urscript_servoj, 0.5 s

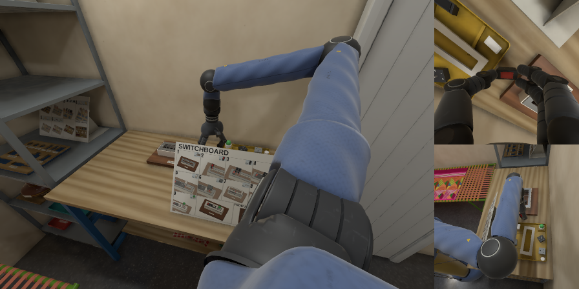R joints 6 105 -14 119 -76 9 65, 493 -652 106, 0 1 -100, 61 79 1, 38, tips 0 -31 176, 15 30 178, -15 30 178. Torso joints 637. Head -58 36. Camera 100 -83 648, 43 -68 -59, -84 -54 0
servoj([0.1054, 1.8348, -0.2423, 2.0811, -1.3190, 0.1647, 1.1413])
rq_move(191)
set_thumb([0.000, -0.031, 0.176])
set_index([0.015, 0.030, 0.178])
set_middle([-0.015, 0.030, 0.178])
set_torso([0.637])
set_head([-1.0040, 0.6254])

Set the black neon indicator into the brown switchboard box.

servoj([-0.1739, 1.8569, 0.0246, 2.0261, -1.3011, 0.1882, 0.9791])
rq_move(216)
set_thumb([0.000, -0.017, 0.172])
set_index([0.015, 0.019, 0.175])
set_middle([-0.015, 0.019, 0.175])
set_head([-1.0017, 0.6252])
